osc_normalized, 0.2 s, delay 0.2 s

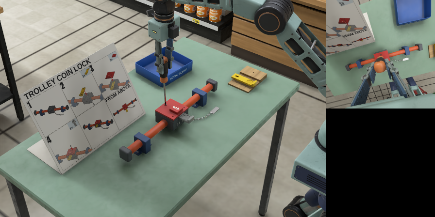R 627 144 1114, 0 0 -100, -2 -100 0, 31. Base. Camera -248 1197 2025, 50 -60 -63, -77 -64 -1

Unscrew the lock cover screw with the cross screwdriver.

[-0.010, 0.009, 0.000, -0.001, -0.002, 0.674, 0.69, 0.000, 0.000, 0.000]
